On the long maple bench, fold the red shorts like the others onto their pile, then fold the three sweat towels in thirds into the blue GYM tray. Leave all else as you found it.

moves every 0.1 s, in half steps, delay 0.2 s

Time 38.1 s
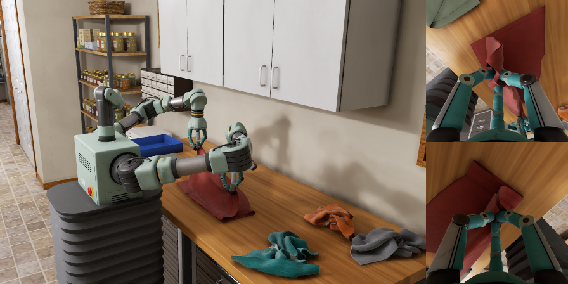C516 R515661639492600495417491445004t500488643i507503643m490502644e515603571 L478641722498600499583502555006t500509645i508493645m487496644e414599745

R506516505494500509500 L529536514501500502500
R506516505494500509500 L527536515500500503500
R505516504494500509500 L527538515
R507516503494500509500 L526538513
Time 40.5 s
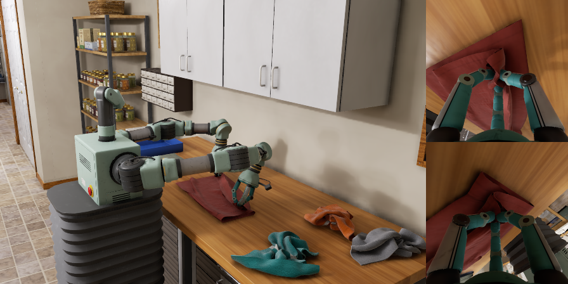C516 R524680644461589475426454451004t500488643i507503643m490502644e516613596 L504680735493600495583508554006t500509645i508493645m487496644e436621730

R482480488517508496500 L468466486489494491500
R477476484524512496500 L459456480485490489500
R473472482527514493500 L454450476482488488500
R475472481528516495500 L454450476481488487500e444510549
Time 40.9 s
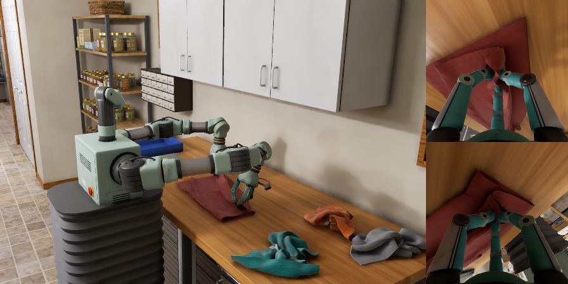C516 R523678643461590481424457451004t500488643i507503643m490502644e517613590 L502677734496600492582508556006t500509645i508493645m487496644e432620735

R475472481528516495500 L454452476481490487500e448514544
R476474483528516495500 L455454478481490487500e447516539
R473474482525514494500e497514453 L455456478482490488500e450518533
R473474482525514494500e488524430 L452456477482490488500
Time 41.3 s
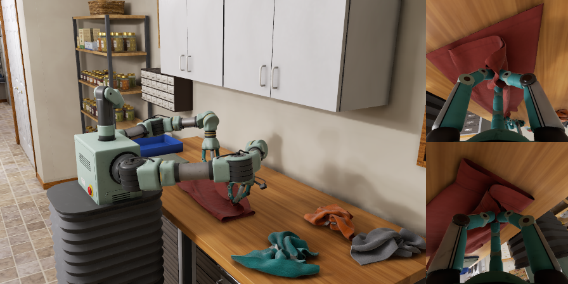C516 R519674640464593498419467452003t500488643i507503643m490502644e517615572 L495669729505598482579508561006t500509645i508493645m487496644e420621745

R473472482527514493500e483520424 L452454477482490488500
R474472479528516495500 L452452477481490487500
R472476481528514495500 L453458474481490487500
R472476481527514496500 L453458474481488487500
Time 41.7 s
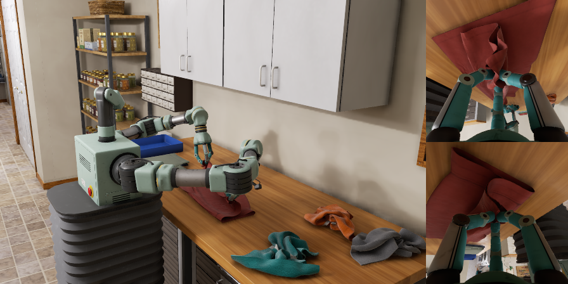C516 R515669638469593520413480456003t500488643i507503643m490502644e515618557 L486660724516594470575508566006t500509645i508493645m487496644e409624752

R473474482522514504500 L454456476479488490500
R475474481517516515500 L452454477475486496500
R473472482513516522500 L451452475473486499500
R472472481513514525500 L450450474473486499500
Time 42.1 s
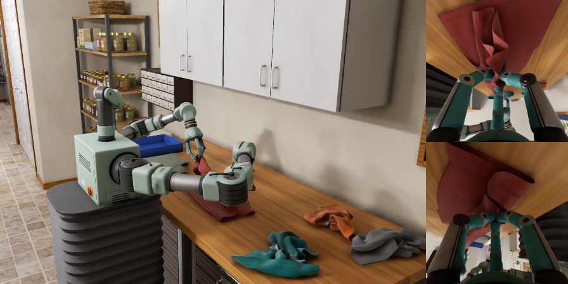C516 R510665634473588538408489462003t500488643i507503643m490501644e510621543 L478652719526588461571510570006t500509645i508493645m487496644e399628756

R471470479513514525500 L449448472473486499500
R471472479512514524500 L448448471472486498500
R471472479512516524500 L447450473472484498500
R469474480512516524500 L447454473473484499500
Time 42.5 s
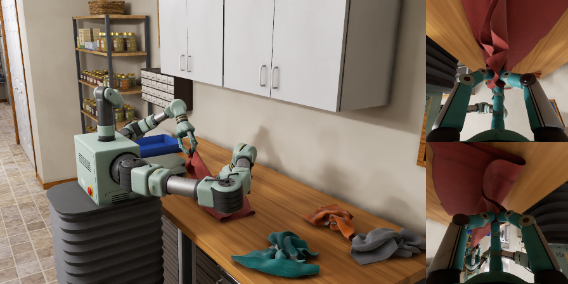C516 R506660632466581547407479469003t500488643i507503643m491501644e506623535 L470644715530581450565520573006t500509645i508493645m487496644e391631759

R471476479513514525500 L451458475473486499500e466532504
R472480481514514524500 L453464474473486499500
R472484481514514524500 L455474478473486499500
R472490481512516524500 L458482478473484499500
